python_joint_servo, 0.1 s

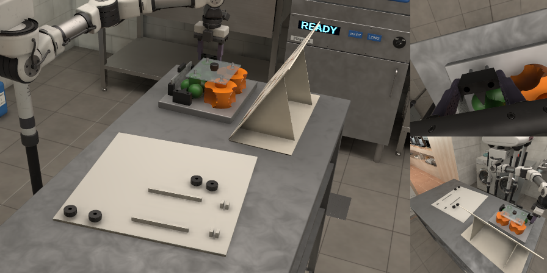R joints -83 98 90 53 84 96 -60, 607 560 970, -1 0 -100, 100 0 -1, 59. Torso joints 621. Base. Camera 1216 -1181 1760, -28 81 -52, 93 36 5
arm.servo_j([-1.454, 1.719, 1.564, 0.921, 1.461, 1.671, -1.039])
arm.gripper.move(0.059)
torso.move(0.621)
base.move(0.000, 0.000, 0.000)

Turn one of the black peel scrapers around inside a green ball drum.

arm.servo_j([-1.460, 1.701, 1.573, 0.935, 1.469, 1.651, -1.045])
arm.gripper.move(0.049)
